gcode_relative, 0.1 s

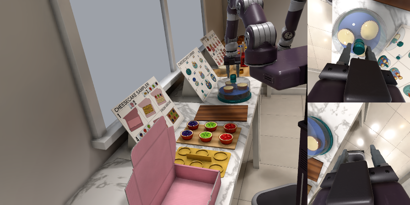R 425 -139 156, 33 5 -94, 13 -99 0, 69. L 481 116 147, -1 0 -100, 49 87 -1, 46. Base. Camera -912 774 686, 91 -9 -39, -17 -97 -17

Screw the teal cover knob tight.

T2 G91 G1 X0.0 Y0.0 Z0.0 A0.0 B0.2 C0.6 S45.5
